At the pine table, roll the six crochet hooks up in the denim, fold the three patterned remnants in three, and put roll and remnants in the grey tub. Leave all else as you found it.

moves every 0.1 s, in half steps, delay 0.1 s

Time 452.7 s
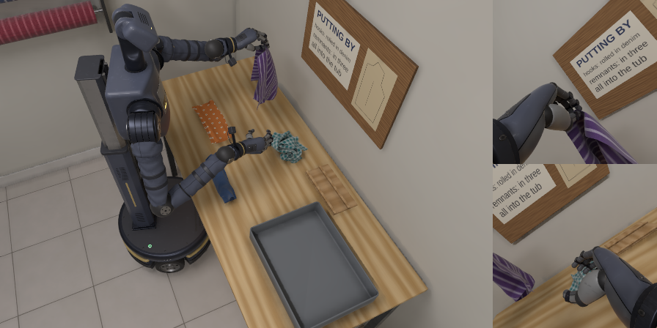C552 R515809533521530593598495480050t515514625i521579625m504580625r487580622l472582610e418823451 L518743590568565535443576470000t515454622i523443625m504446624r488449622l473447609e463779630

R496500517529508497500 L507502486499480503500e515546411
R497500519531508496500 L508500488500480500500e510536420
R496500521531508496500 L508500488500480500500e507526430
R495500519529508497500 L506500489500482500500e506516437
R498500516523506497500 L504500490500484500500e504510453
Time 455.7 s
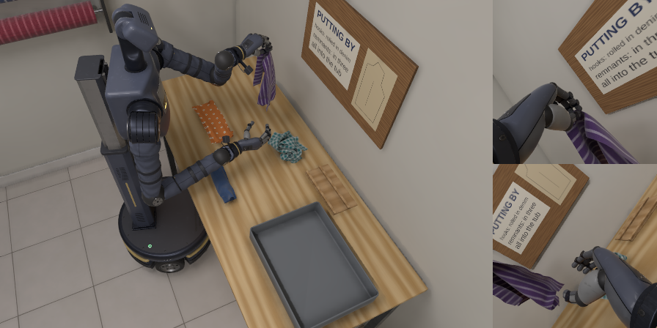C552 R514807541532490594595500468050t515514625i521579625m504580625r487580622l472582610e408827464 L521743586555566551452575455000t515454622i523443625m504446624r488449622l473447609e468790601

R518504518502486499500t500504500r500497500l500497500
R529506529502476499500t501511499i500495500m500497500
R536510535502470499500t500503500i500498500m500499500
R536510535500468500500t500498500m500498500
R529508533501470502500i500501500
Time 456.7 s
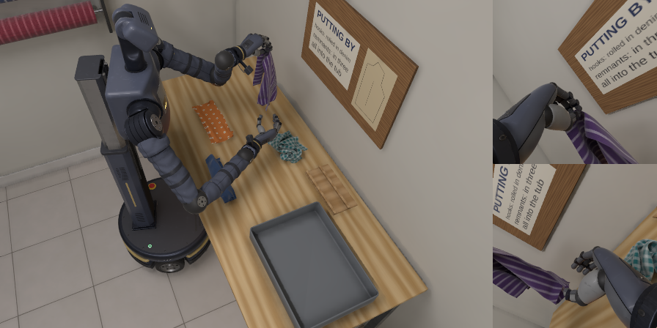C552 R524810556498487599600500502044t515517624i521576625m504576625r487577622l472579610e452810446 L521743586555566551452575455000t515454622i523443625m504446624r488449622l473447609e468790601

R497494534
R496494526
R494496518
R498496510
R499498503
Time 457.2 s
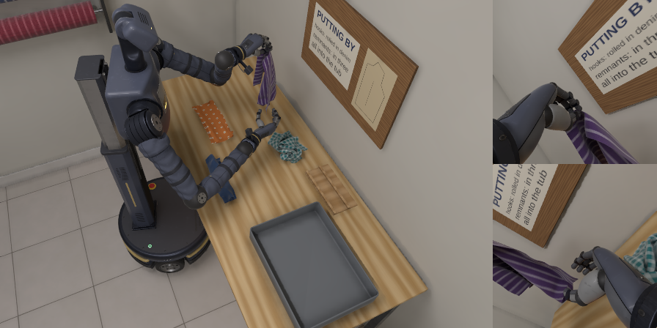C552 R523808564498488599600500502044t515517624i521576625m504576625r487577622l472579610e451814453 L521743586555566551452575455000t515454622i523443625m504446624r488449622l473447609e468790601

hold
R500500500500498500500
hold
hold
Rt500504500i500496500m500496500r500496500l500498500
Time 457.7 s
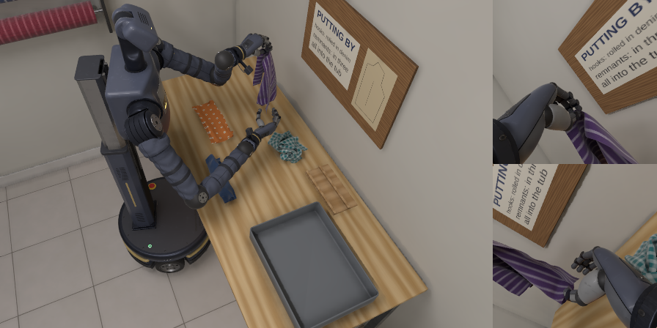C552 R523808564497488599600500503044t515517624i521576625m504576625r487577622l472579610e452813453 L521743586555566551452575455000t515454622i523443625m504446624r488449622l473447609e468790601

Rt500505500i500495500m500495500r500495500l500497500
Rt500505500i500495500m500495500r500495500l500497500
Rt500504500i500495500m500495500r500495500l500497500
Rt500504500i500495500m500495500r500495500l500496500
Rt500504500i500495500m500495500r500495500l500496500
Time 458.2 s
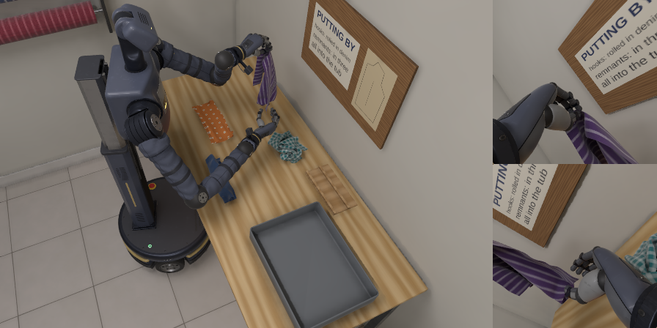C552 R523808564497488599600500503031t515523625i521569625m504569625r487570622l472575610e452813453 L521743586555566551452575455000t515454622i523443625m504446624r488449622l473447609e468790601

Rt500504500i500495500m500495500r500495500l501496500
Rt500505500i500495500m500495500r500495500l501495500
Rt500505500i500495500m500495500r500495500l500495500
Rt499505500i500495500m500495500r500495500l500495500
Rt499505500i500495500m500495500r500495500l500494500
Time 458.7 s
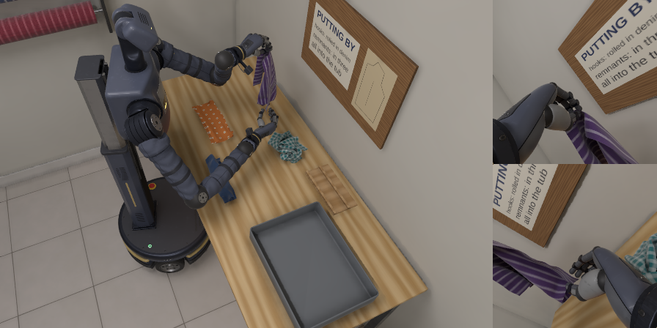C552 R523808564497488599600500503016t516530625i521561626m504561625r487562622l472567610e452813453 L521743586555566551452575455000t515454622i523443625m504446624r488449622l473447609e468790601

Rt500505500i500495500m500495500r500495500l500494499
Rt500505500i500494500m500495500r500495500l500494499
Rt500505500i500494500m500495500r500495500l500494500
Rt500505500i500495500m500495500r500495500
Rt500505500i500494499m500495500r500494500l500495500
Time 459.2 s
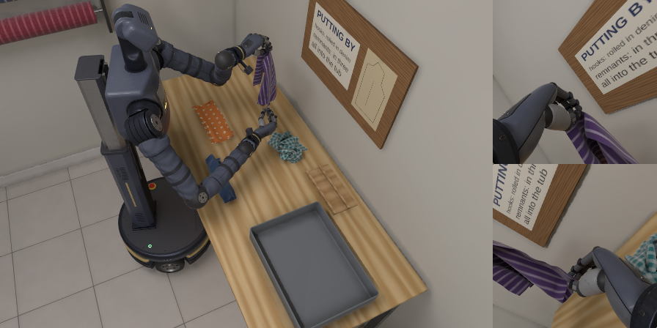C552 R523808564497488599600500503000t515538625i521553626m504553625r487554622l472558609e452813453 L521743586555566551452575455000t515454622i523443625m504446624r488449622l473447609e468790601

Rt500506500i500494498m500495500r500494500l500494500
Rt500508499m500495499l500495500
Rt501511496i499493497m500497498l501495500
Rt503524490i498486494m501494496
Rt504536482i497479491m501491495
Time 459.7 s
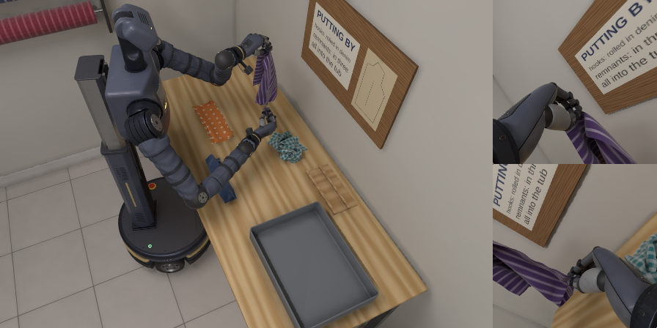C552 R523808564497488599600500503000t515539626i522552626m504549626r487547622l472550609e452813453 L521743586555566551452575455000t515454622i523443625m504446624r488449622l473447609e468790601

Rt505538480i497477490m501490495l500499500
hold
hold
hold
Ri497477489
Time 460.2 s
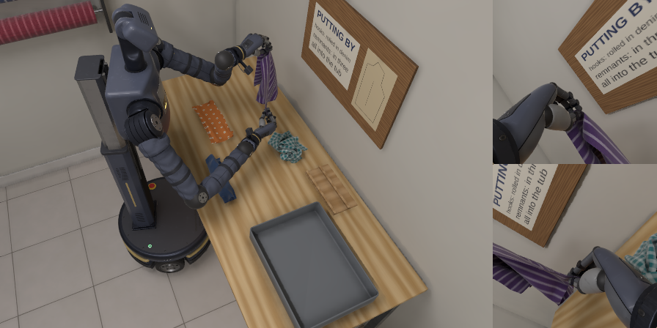C552 R523808564497488599600500503000t513542624i522552626m502548625r487547622l473549609e452813453 L521743586555566551452575455000t515454622i523443625m504446624r488449622l473447609e468790601

hold
hold
hold
hold
hold
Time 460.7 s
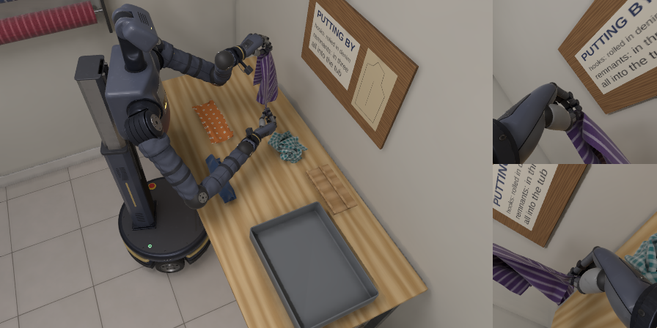C552 R523808564497488599600500503000t513542624i522552626m502548625r487547622l473549609e452813453 L521743586555566551452575455000t515454622i523443625m504446624r488449622l473447609e468790601

hold
hold
hold
hold
hold
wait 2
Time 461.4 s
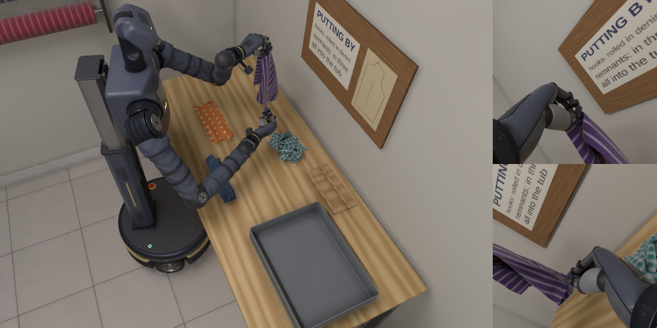C552 R523808564497488599600500503000t513542624i522552626m502548625r487547622l473549609e452813453 L521743586555566551452575455000t515454622i523443625m504446624r488449622l473447609e468790601

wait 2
R500492494494502496500 L499498503500502500500
R500482485489504494500 L498496505500504500500
R502470478481506491500 L495496509500506500500
R502462473475508487500 L494496511499506503500
R501456471474510485500 L495496513499506503500
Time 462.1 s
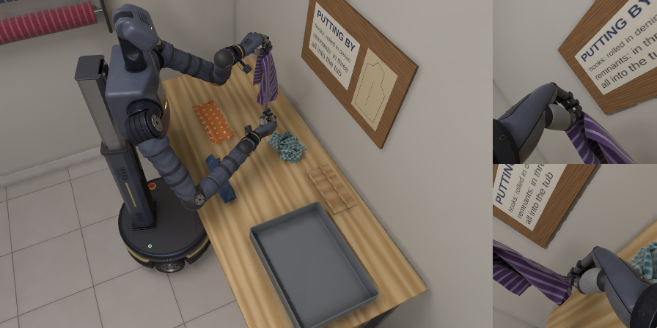C552 R524805561499496600600496500000t513542624i522551626m502548625r487547622l473549609e449815452 L520742587557566549450575456000t515454622i523443625m504446624r488449622l473447609e468790602

R503456471475510487500 L496496510498508501500
R502456473475508487500 L496498510498508501500
R501456476474508485500 L495498513499508503500
R501456476474510485500 L495498513499508503500
R500454478475510487500 L495500513500508500500
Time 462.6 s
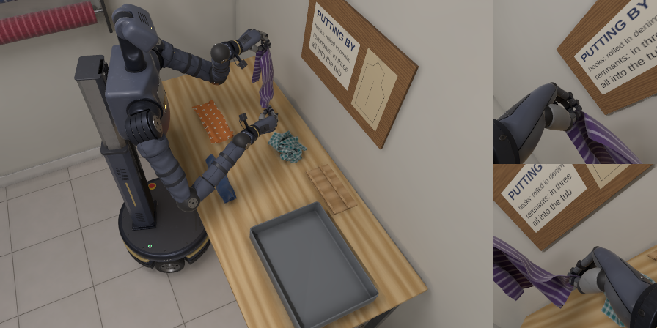C552 R524793552510523597598480494000t512543624i522551626m502548625r487547622l473549609e445817452 L519742590559568544445573459000t515454622i523443625m504446624r488449622l473447609e466791605

R499454481475508487500 L495500513500506500500
R499454481474508485500 L496498512499508503500
R499454483474508485500 L496498512499508503500
R498452486475508487500 L494500511498508501500
R495452489475510487500 L495500513498508501500
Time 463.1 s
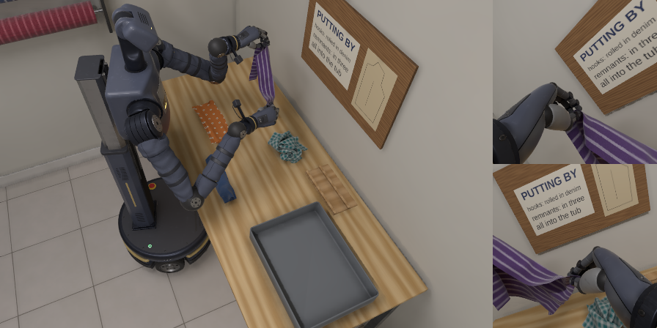C552 R525783547521541589594467493000t512543624i522551626m502548625r487547622l473549609e449814452 L518742593561569540442572463000t515454622i523443625m504446624r488449622l473447609e465792608

R495452489475510487500e541474500 L495500513499508503500
R494448492474508485500 L495500513497508503500
R495446489474508485500 L495502513498508505500
R496446491475508487500 L495504513500508504500
R495444493475508487500 L493506514499508503500
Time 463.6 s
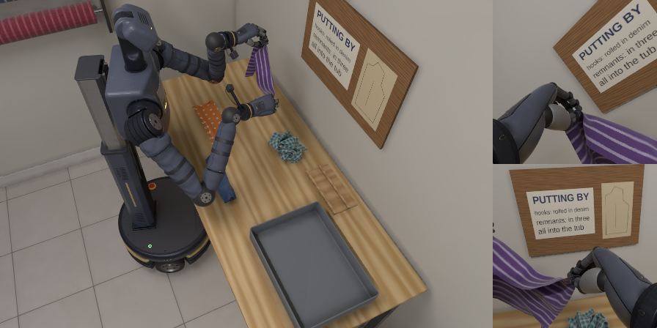C552 R524770543535557574588453494000t512543624i522551626m502548625r487547622l473549609e461807453 L517742596561572533437570466000t515454622i523443625m504446624r488449622l473447609e463794610

R493444494472508486500 L492506516497508503500
R493444494472510486500 L494506516497508503500
R495446493475510487500 L492508512498510505500
R494448496475508487500 L492510512498510505500
R495452498475508487500e545440514 L492510512499508503500
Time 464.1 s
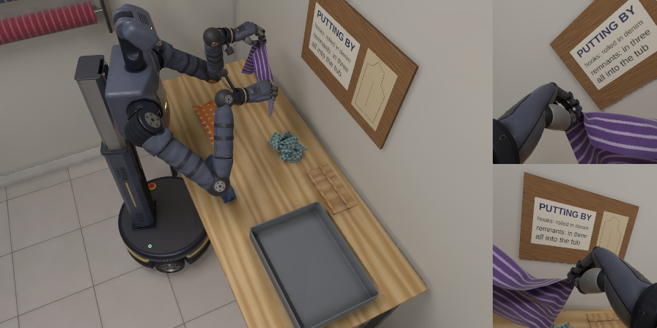C552 R523755541549567555581442500000t512544624i522551626m502548625r487547622l473549609e475795457 L515744600561574527432567470000t515454622i523443625m504446624r488449622l473447609e460796613

R494456500475508487500e541442515 L492512512497508503500
R493458503478508488500 L494514511493514505500
R492460508480506489500 L495518513491518504500
R491462515481506491500 L493528514486522502500
R490464522484506492500 L491536515484524502500
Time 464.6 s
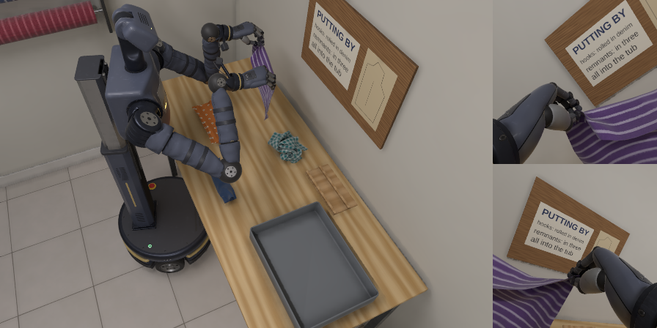C552 R522743540560571536574433508000t511544624i522551626m502549625r487547622l473549609e485781462 L513748603561578516426563476000t515454622i523443625m504446624r488449622l473447609e456800615

R486466528486504493500t508533482 L491544515484526502500
R485468532486504493500 L490548513484526502500
R485474532485506491500 L490550508482524503500
R483480533485506491500e517446530 L492552506482524503500
R486486528489504494500e514448518 L494552502482524503500
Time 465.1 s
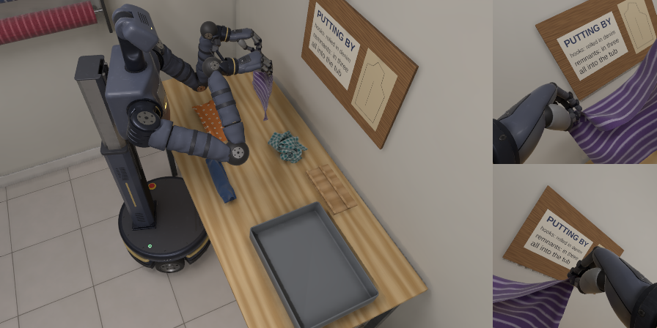C552 R519735547567570523569429514000t511544624i522551626m502549625r487547622l473549609e491769474 L511760605560580489420558484000t515454622i523443625m504445624r488449622l473447609e442812615

R486490523e509462516 L494550496480522504500e446530495
R490494522e504478520 L495550487478520505500e442524511
R490496522 L498552479478520505500e443520509
R488498522 L499554472479522507500
R487496521 L499552466479520507500e454518489
